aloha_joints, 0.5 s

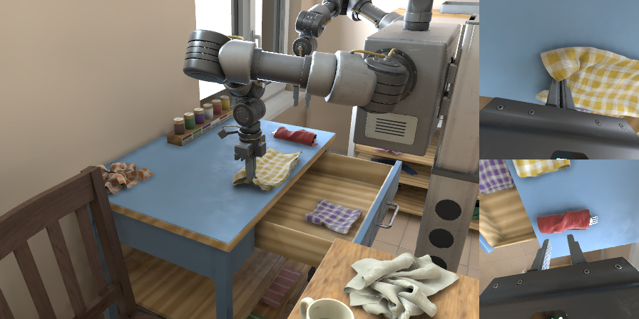R joints 114 33 -113 127 -70 10 92, 433 -219 911, 0 1 -100, 100 0 0, 32. L joints 101 26 -122 122 -59 -5 2, 425 184 797, -1 -4 -100, 0 -100 4, 2. Torso joints 657. Base. Camera -116 1179 1385, 46 -78 -43, -87 -50 -1
[1.768, 0.447, -2.132, 2.125, -1.032, -0.082, 0.034, 0.02, 1.987, 0.571, -1.971, 2.210, -1.226, 0.177, 1.599, 0.29, 0.657, 0.000, 0.000, 0.000]

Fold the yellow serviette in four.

[1.845, 0.409, -2.071, 2.155, -1.071, 0.008, 0.115, 0.00, 1.986, 0.568, -1.971, 2.207, -1.226, 0.178, 1.599, 0.29, 0.657, 0.000, 0.000, 0.001]
